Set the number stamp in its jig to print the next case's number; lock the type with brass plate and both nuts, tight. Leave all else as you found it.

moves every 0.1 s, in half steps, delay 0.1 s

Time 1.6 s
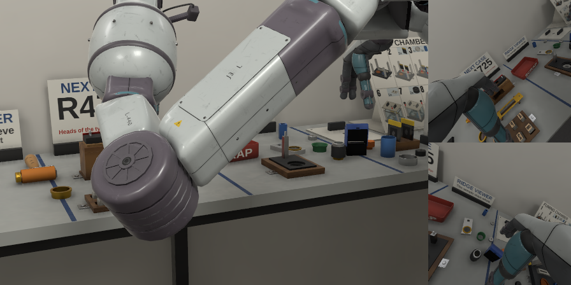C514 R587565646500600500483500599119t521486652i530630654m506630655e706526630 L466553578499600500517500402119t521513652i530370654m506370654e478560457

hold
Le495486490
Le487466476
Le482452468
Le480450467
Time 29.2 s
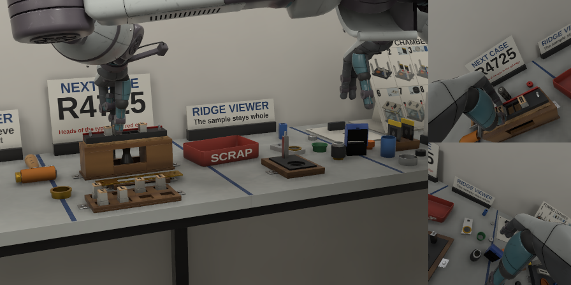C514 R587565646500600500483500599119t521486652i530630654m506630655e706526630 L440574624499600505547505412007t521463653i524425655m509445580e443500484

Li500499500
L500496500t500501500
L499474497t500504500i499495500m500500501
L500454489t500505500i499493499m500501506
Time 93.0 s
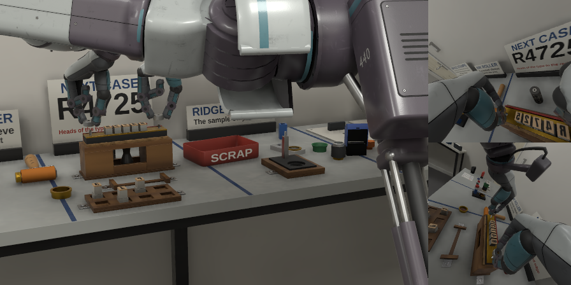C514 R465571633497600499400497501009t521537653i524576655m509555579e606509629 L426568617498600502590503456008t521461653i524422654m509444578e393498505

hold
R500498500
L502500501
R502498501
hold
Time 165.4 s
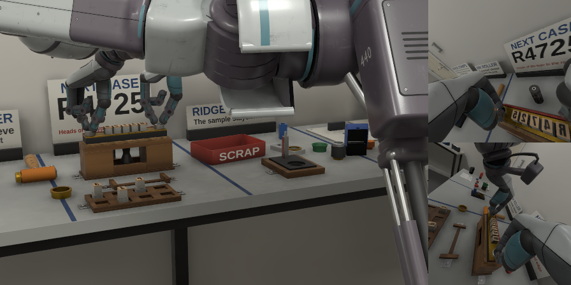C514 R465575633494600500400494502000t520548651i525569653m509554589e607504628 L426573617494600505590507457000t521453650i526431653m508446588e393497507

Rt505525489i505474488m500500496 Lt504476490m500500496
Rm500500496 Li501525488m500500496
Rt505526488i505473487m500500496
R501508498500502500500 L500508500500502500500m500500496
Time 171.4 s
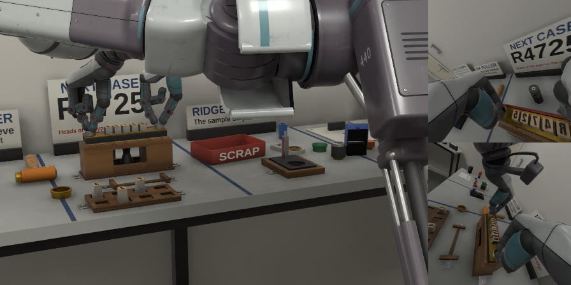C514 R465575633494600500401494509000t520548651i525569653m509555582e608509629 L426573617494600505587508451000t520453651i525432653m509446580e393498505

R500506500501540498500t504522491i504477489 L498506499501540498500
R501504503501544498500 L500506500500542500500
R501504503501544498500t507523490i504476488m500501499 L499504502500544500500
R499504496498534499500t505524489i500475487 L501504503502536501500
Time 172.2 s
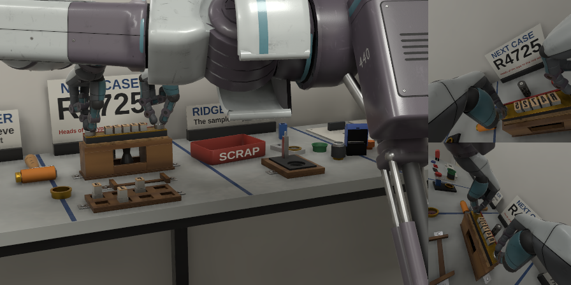C514 R465575633494600502411494545000t515548650i527568653m509556580e606502628 L425572617496600507563508422000t527452651i525431653m509445579e391508490

R501506503499504497500 L503508503498506499500
R503514503498512495500 L505514504497514497500
R507520505496522492500 L509520505495522496500
R511524506496534492500 L511526504493534495500
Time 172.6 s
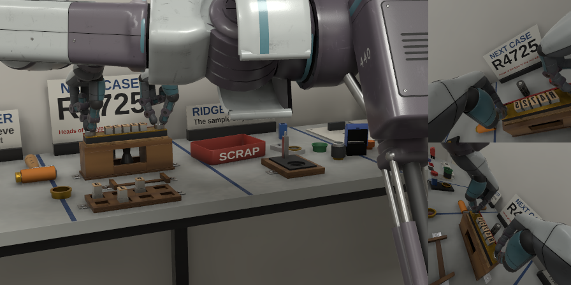C514 R465575633496600502415496552000t514548650i528568653m509556579e604502628 L425572617496600506556507418000t527452651i525431653m509445579e391509488

R514530507495544490500 L516530504491546495500
R516532508495554492500e466494494 L519532500491556495500
R519534507496562492500e458490491 L520534499493564495500
R520534503496566492500e448496490 L520534497493568495500e503524474
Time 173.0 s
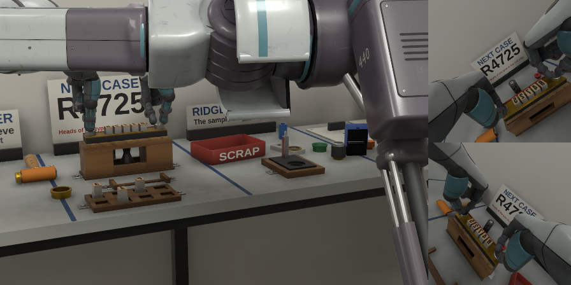C514 R465575633497600500434498575000t511550649i529568653m509556579e599500627 L425572617498600504529505404000t527450650i524429653m509445579e391512484

R522534504496556492500 L520534497495558496500
R523532506497532490500 L522534497495532496500
R523532506 L524534498493514495500
hold
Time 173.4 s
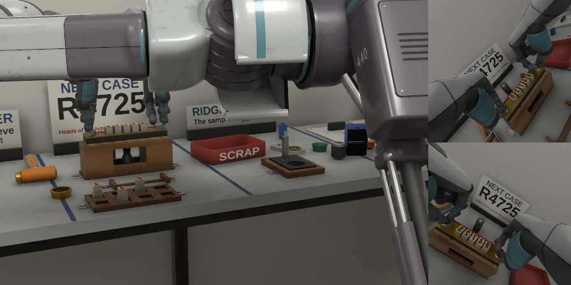C514 R464575632497600501459498591000t508553648i530568653m509556579e591499626 L425572617498600505499505400000t527450650i524429653m509445579e391516479

hold
R519520507502498494500t515517494i500476488 L517522500497496497500t499480492i505526488
R513510505505490498500t512505500i498487494m500499505 L512512502501488496500t497493498i502513495m500501503
R512502507505484498500t513488504i496505500m500498509 L509504503503484497500t496510502i500496500m500501509
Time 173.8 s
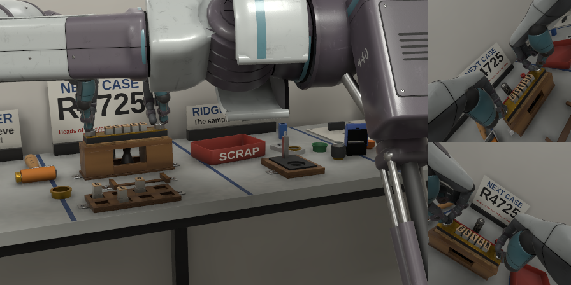C514 R464575632496600503455495589000t507552647i528569653m509555580e592499626 L425572617499600506504506400000t525451651i525430653m509445579e392517478

R512496509503482497500t512481506i496513502m500500508 L508496503503482499500t496516503i498488502m500501508
R511492506501480498500t509481504i496515502m500501508e518490502 L504494501503478499500t499517503i498485502
R503494499500480500500t506484503i496512502m499500506e518494502 L502496501501478498500t499514502i498490502m500500503
R498496499500488500500t503495501i498503500 L498500499500488500500t500504500m500500503
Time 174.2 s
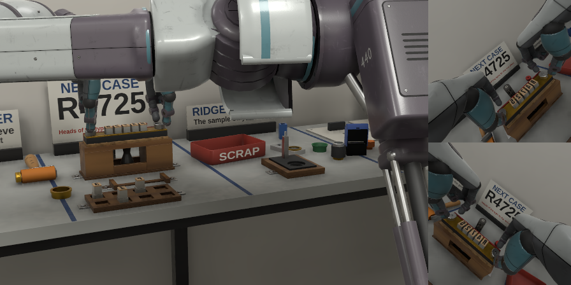C514 R467574633496600504442494582016t520533653i523583655m509555591e597498626 L427571618499600508519508402015t521467654i523417655m509446587e392517479

Rt501501500 Li500501500
Lt500498500m500500503
R500502500500500500500i500499500 L500500500m500500503
R500502500500496500500 L501500498500494500500t500499500
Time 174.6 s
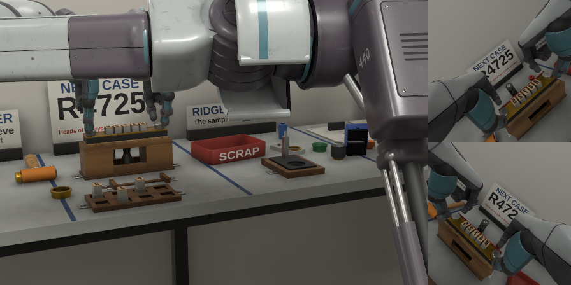C514 R465573633496600504441494580015t522533653i523583655m508554593e597498627 L426571618499600508521508403015t521467653i523418655m509447591e391517479

R500502500500474500500 L501500498500474500500m500499502
R499500502500452500500 L500502500500452500500
R503502503499442502500e542504507 L504502501500442500500
R503502503499440502500 L504504501498440499500
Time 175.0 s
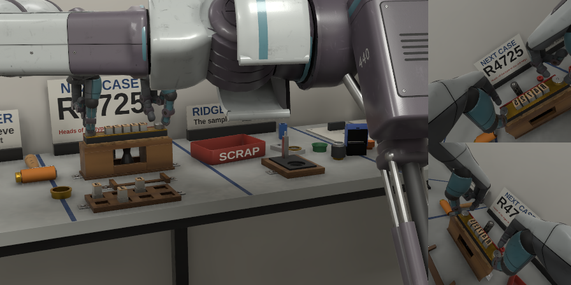C514 R465574633496600503420495560015t522534653i523582655m508554593e602499627 L426571617497600508549508413014t521466653i523418655m509446593e391512484

R499504502499438502500 L502506501497438501500
R499508504499438502500 L500510500499438502500e502446582
R499508504499442504500 L499508502499442502500e507450581
R499508504497446501500i500498500 L499508502497446501500t500499500i500502500e511452582
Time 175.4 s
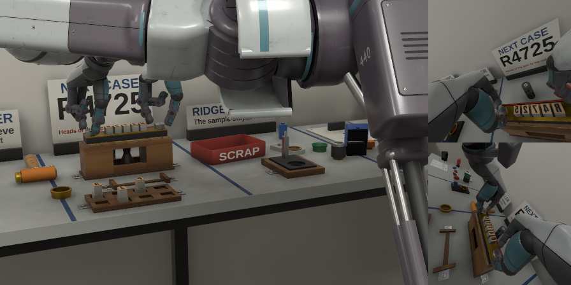C514 R465575633495600501402494519015t522534653i523582655m508554593e607503628 L426573617495600506581507442014t521466653i523418655m509446593e392501500

R499506502497462501500t500504500i501495500 L501504503497462501500t500496500i500506500e508468560
Ri501494500 L502502501499484502500t500498500i501506500
Rt500504500i501494500 Lt501500500i501506500
Rt499500500i500495500 L499500497t501501500i501506500
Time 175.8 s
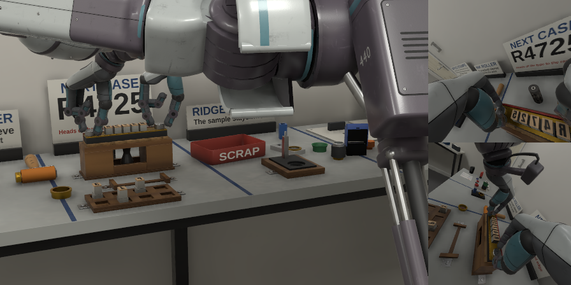C514 R465576633494600499400494502009t521536653i524578655m508554593e607508629 L426574617494600505590508457010t521465653i524423655m509446593e393497507

R498500499500500500500t501509498i501490497m500500499 Lt501490498i502510497m500500499
Rt503523493i504478492m501500496 Lt502476493i504522491m500500496
Rt505536486i506468485 Lt504464487i506533484
Rt504532488i505474488m500500496 Lt504465486m500500496
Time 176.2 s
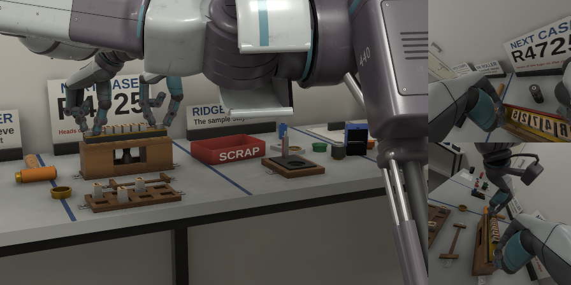C514 R465575633494600500400494502000t522546651i526569653m509554590e607508629 L426573617494600505590508457000t521459652i525431653m509446590e393497507

Rt502521492i503478490m500500496 Lt503472489i504525488m500500496
Rt502521492m500500496 Li504525488m500500496
R500508494t501522491i498478490m500500496 Lt503476490i504526488m500500496
Rt503522491i492484492m500500496 Lt503475489i504527487m500500496
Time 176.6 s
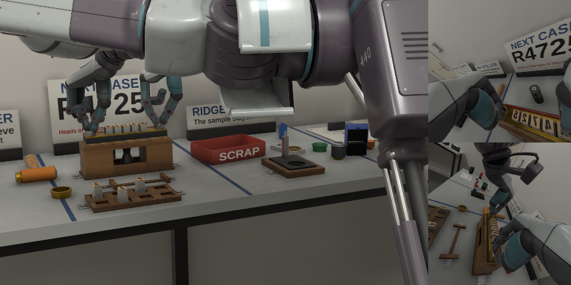C514 R466575632494600499400494502000t517549650i534561651m509554585e607508629 L426573617494600505590508457000t523454651i526432653m509445585e393497507

Rt507521491i494485492m500500496
Rt512522491i501481490m500500496 Lm500500496
R500506519502514501500t512523490i501481489m500501497 L500508500498512499500
R497504508500528500500t508523490i496483490m500501498 L500506500498528499500
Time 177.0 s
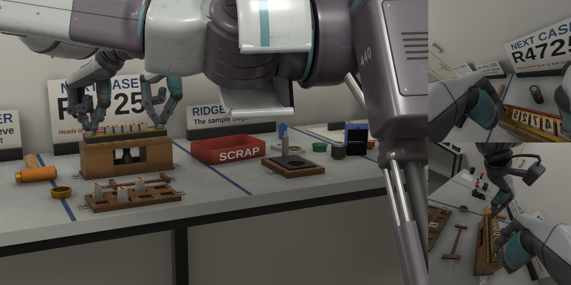C514 R465575631494600499400494506000t513549649i530561651m509555580e607507629 L426572617493600505588508454000t523453651i525432653m509445581e393497506

R497504514503538499500i499482489 L498508499498538499500m500499498
R500504517503542499500t513523491i501482490m500501499e498456495 L498506499498540499500
R503502516502542501500e493466495 L499506502498542499500
R503502516502542501500e489478496 L500504500501544498500
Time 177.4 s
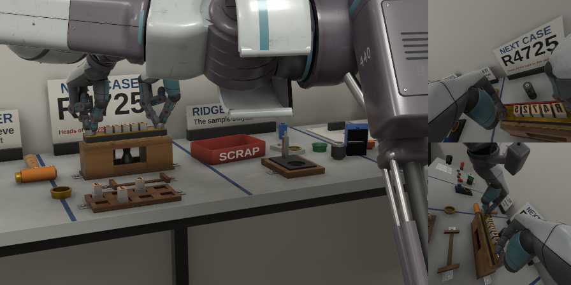C514 R465575630495600500406495533000t509551648i528560650m509556579e605499628 L426572617495600506572508431000t527453650i525431654m509444579e391504495

R504500518502530501500e492486497 L500504500501530498500
L501506503500514500500
R506500519502504501500
hold
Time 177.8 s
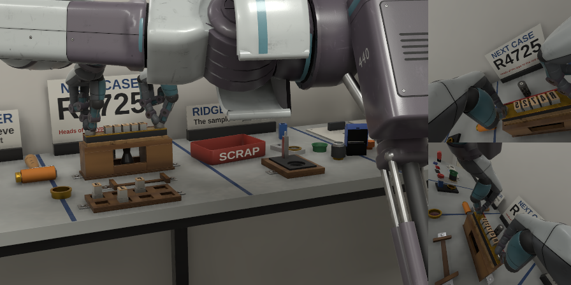C514 R464575631494600501411495545000t508551648i527558649m509556579e604498627 L425572617495600507562508422000t528451650i525431654m509444579e391507490

R506502519
R508508520501508498500 L506512502499508497500
R510514520499516496500 L508518503497516497500
R513520522498526493500 L511524504493528495500
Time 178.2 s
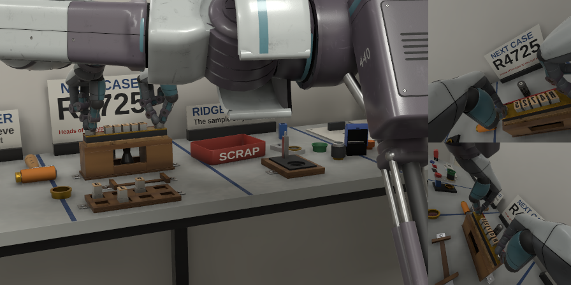C514 R466575632496600501414496551000t513553648i528551646m509556579e603497627 L425572617496600506559507420000t528452650i525431654m509444579e391508489

R507524515498536493500t511519492i501493496 L515528505491540495500
R508524513498548493500t511517493e470494495 L518530504491552495500
R510526514498556495500t508488506i496520509m500498514 L522532504493560495500
R509526512497562497500i496517509 L523534502494566494500
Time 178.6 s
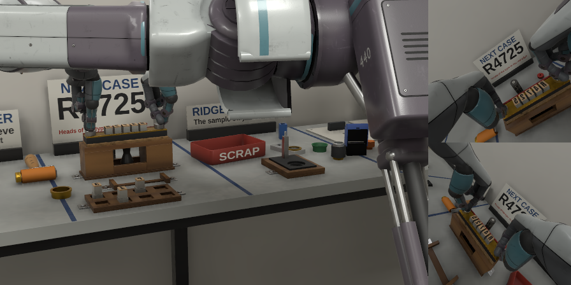C514 R467576632500600500435500576000t514557647i528553647m509555581e597495626 L425572617497600504530504405000t527450650i524430654m509444579e391512483

R508526507499564497500e449498488 L522534499494568494500e501518485
R508524507501544498500i497514507e461496490 L524534498496550494500t499480491e500516487
R506524506501518498500i497514507
Rt509501501i497514506
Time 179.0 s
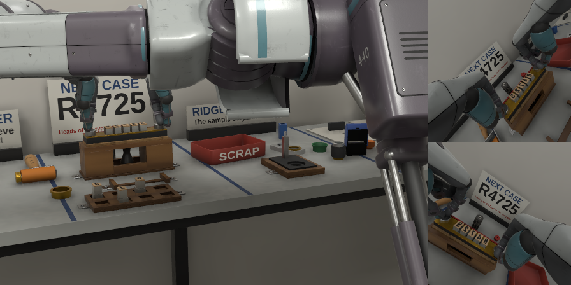C514 R467576632500600499461501592000t513549651i528550648m509554593e591494625 L424572617497600505500505400000t527449649i524429654m509444579e391516480

Rt509502501i497513506m500500498 L528534499i506530485
Rt509503501i498513505m500500497 Lt498481492
R502514505504494499500t509499501i497516506m500500498 L523524500498502495500t498487495i505523489m500500502
R496504505509486503500t509491502i496524507m500500501 L516514502502494494500t496502501i501506497m500499505
